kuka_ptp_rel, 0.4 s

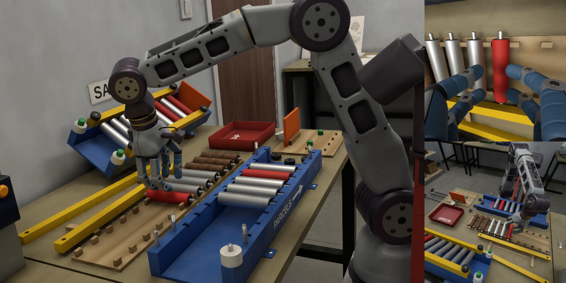R joints -26 15 93 -14 80 -61, 757 158 71, -1 -28 -96, 0 96 -28, 27, tips 19 -22 147, 18 22 146, -18 22 146, -18 -22 146. Torso joints 59. Camera 205 887 434, 48 -83 -30, -88 -47 -10

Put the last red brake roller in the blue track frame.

PTP_REL {A1 0.11, A2 1.07, A3 2.85, A4 -0.23, A5 -3.82, A6 0.89}
GRIP(27.6)
